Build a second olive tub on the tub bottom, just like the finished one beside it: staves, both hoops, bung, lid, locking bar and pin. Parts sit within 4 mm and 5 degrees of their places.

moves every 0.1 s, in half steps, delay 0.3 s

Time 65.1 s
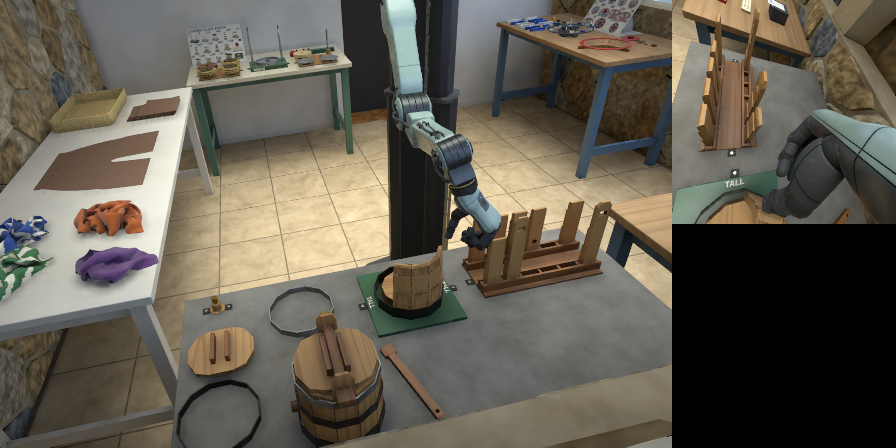C534 R577683493475595517581530450017t519507648i526541626m507546626r487548580e549627579

R555504510496556499500
R552514507498552500500
R546524506498546500500
R532538503498534500500
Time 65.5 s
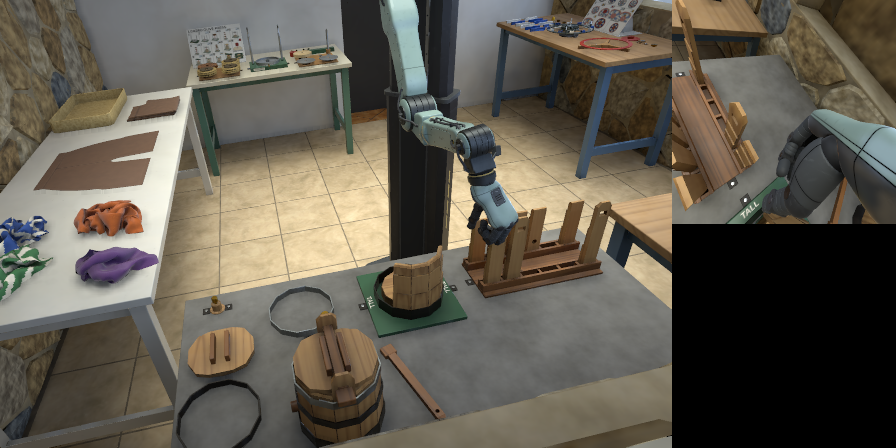C534 R590682496485596525551530419017t519507648i526541626m507546626r487548580e554630586

R518550504498520500500
R507548506498508500500
R500542508500502500500
R499528506
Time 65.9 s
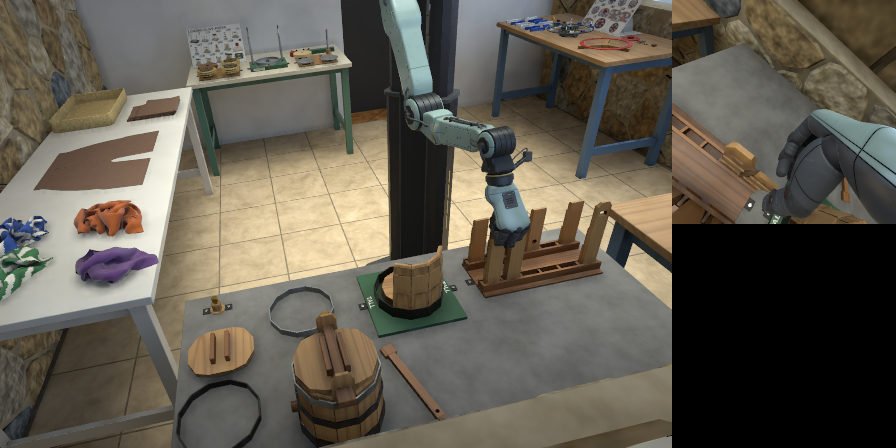C534 R599689497493596528523529407017t519507648i526541626m507546626r487548580e557630587

R499514506
R499506504
hold
hold
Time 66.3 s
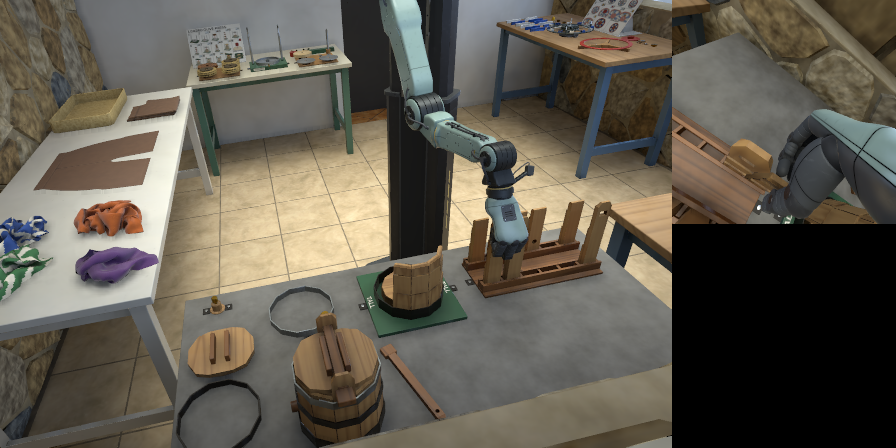C534 R599697499493596528521529407017t519507648i526541626m507546626r487548580e557631589

Rt500521500
Rt497519501
Rt499526498
Rt499528495
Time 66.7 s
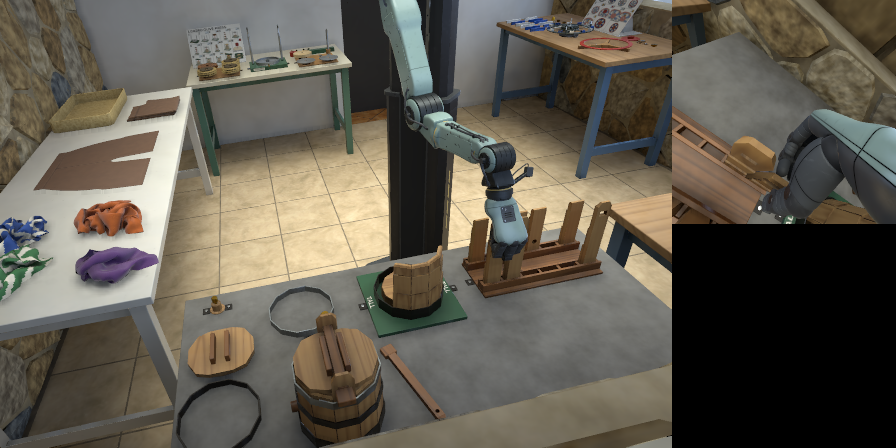C534 R599697499494596528521529407008t519517649i526542626m507546626r487548580e557631589

Rt499531493i500497498
Rt497530493i499495497
Rt496529493i499493495m500498499
Rt495529493i499493496m500497499
Rm500496498
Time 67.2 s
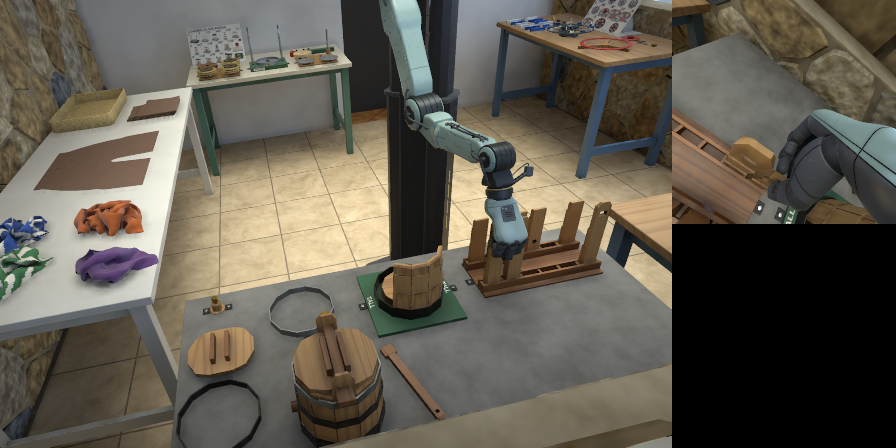C534 R599697499494596528521529407004t517523649i526546628m507547627r487548580e557631589

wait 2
R498492502
R498480502
R498460500t502528494i500495496m500498499
R496446501500496500500t501528494i500492493m501497498
R482444506502488500500m501496497
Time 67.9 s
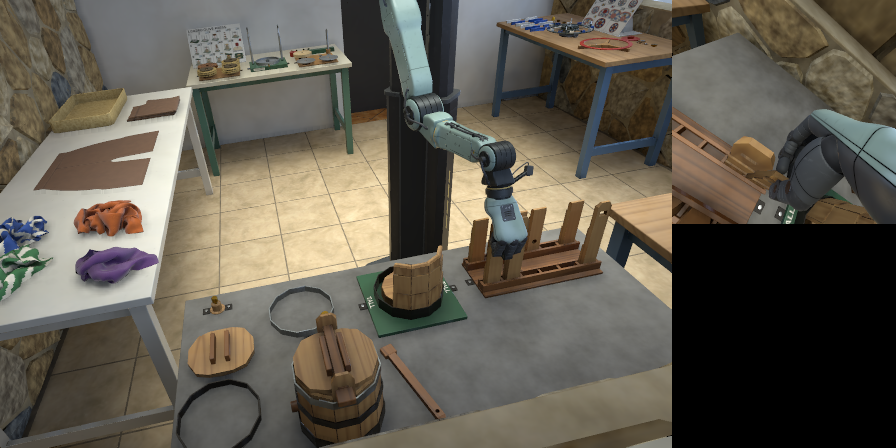C534 R599695499494596528521528406004t516523649i526546629m507547627r487548580e557631589

R467454513504478503500t500528493i500492492m501493495
R445472517503466505500t499528494
R428486522505456505500i499492492
R417494523507448504500
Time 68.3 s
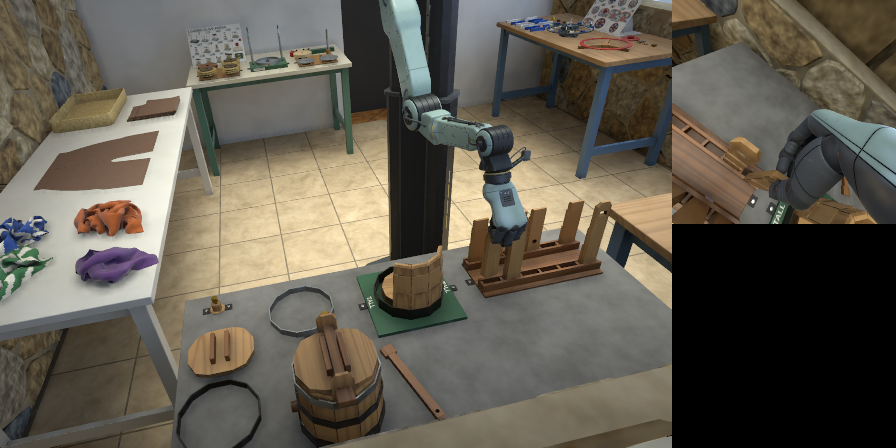C534 R595684501491596527529528409004t516524649i527546628m507548627r487548580e555632590

R414498521507444504500
R412504518505444503500
R415506517506444501500
R416504513506444501500
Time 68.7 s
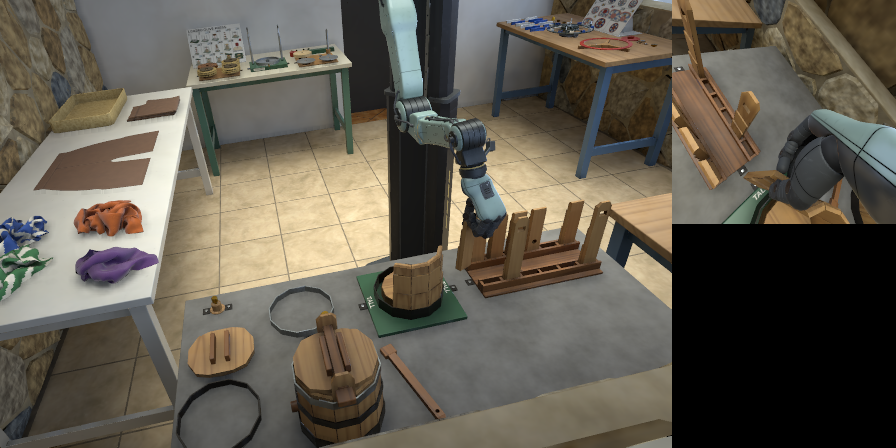C534 R577682505478595524560532427004t516524649i526546628m507548627r487548580e548634593

R418502509506444501500
R420502503506444501500
R420502500504444499500
R423502496504444499500
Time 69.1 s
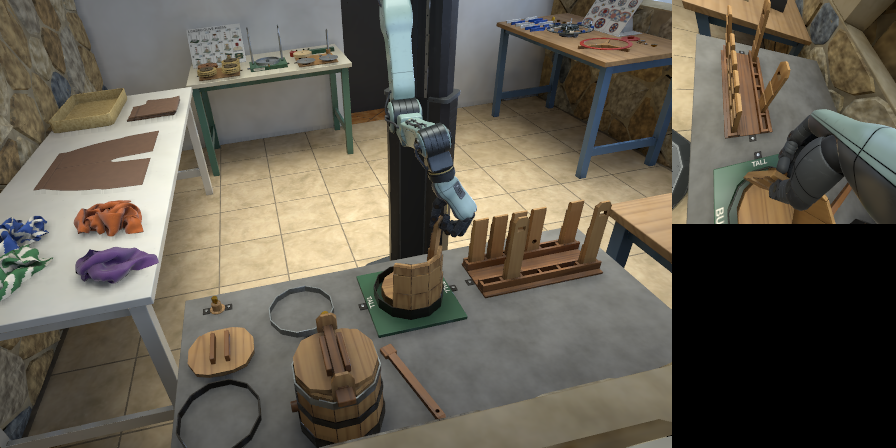C534 R555683508468594513587535466004t516524649i526546628m507548627r487548580e541634591

R424502490504444499500
R430502483503444496500
R434500476501446496500
R441500469501446496500
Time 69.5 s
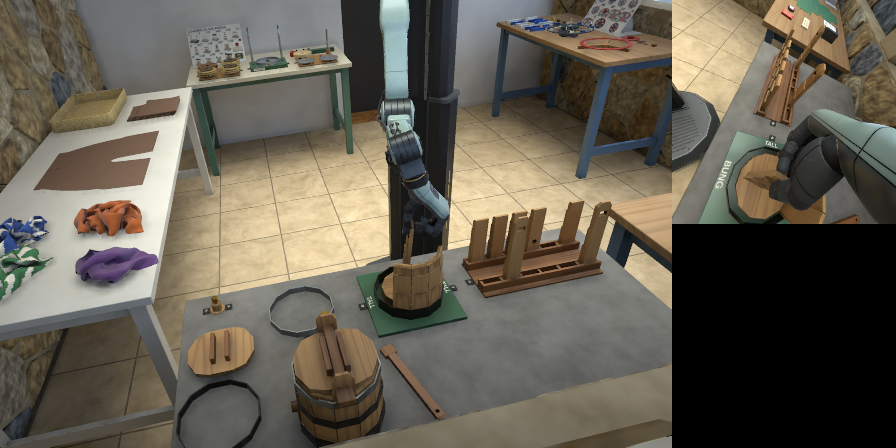C534 R538684506467594500594533507004t516524649i526546628m507548627r487548580e536631585

R449500463501444496500
R462502459499446496500
R472502459498452498500
R484500470498466500500
